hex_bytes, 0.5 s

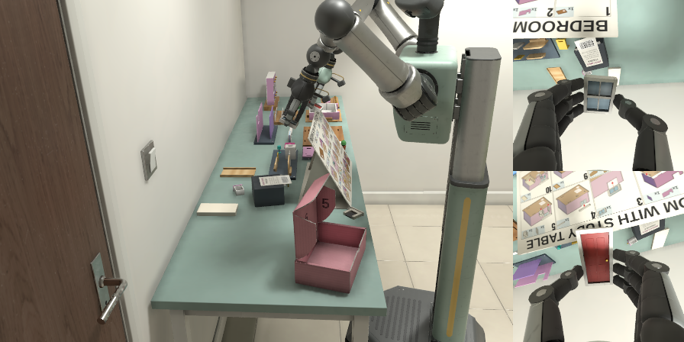R 177 487 1787, -41 90 12, -35 -4 -93, 42, tips 0 -31 144, 23 28 146, 0 28 146, -23 28 146. L 88 488 1562, -41 91 10, -27 -2 -96, 42, tips 0 31 145, 23 -28 146, 0 -29 146, -23 -29 146. Base. Camera 814, -2 40 92, 100 5 0

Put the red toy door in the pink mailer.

8018097FE800800800C9D800800800800800800800800800800800800801809800800800800C9F80080080080080080080080080080080080047DF5978F
